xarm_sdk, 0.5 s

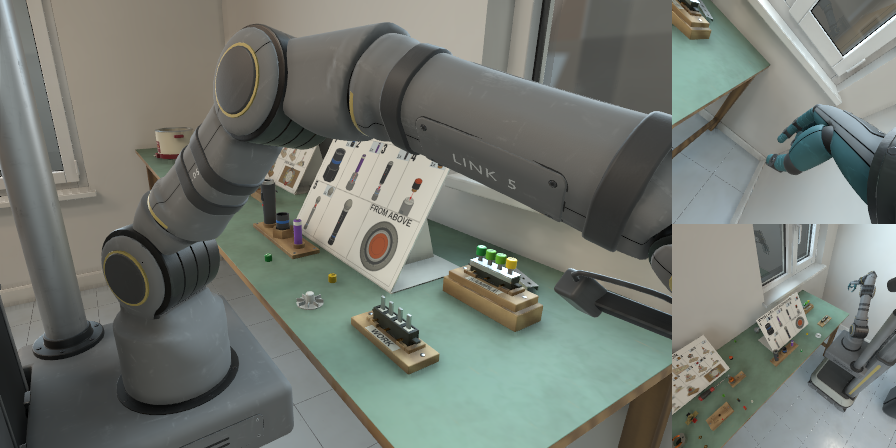R 335 -452 134, 5 1 -100, 99 -9 5, 12, tips 13 22 105, 13 57 106, 5 36 63. Base. Camera -9 -498 379, 50 80 -33, 85 -53 -1
arm.set_servo_cartesian([334.6, -452.1, 134.4, 177.1, -0.7, 85.1])
arm.set_gripper_position(127)
arm.move_thumb(12.6, 21.9, 104.6)
arm.move_index(13.0, 56.8, 105.8)
arm.move_middle(5.4, 36.3, 62.7)
base.move(0.0, 0.0, 0.0)

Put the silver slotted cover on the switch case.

arm.set_servo_cartesian([432.7, -382.5, 126.8, 177.3, -0.3, 80.5])
arm.set_gripper_position(207)
arm.move_thumb(12.6, 16.7, 104.6)
arm.move_index(13.0, 61.7, 105.8)
arm.move_middle(5.4, 36.2, 62.7)
base.move(0.0, 0.2, 0.0)
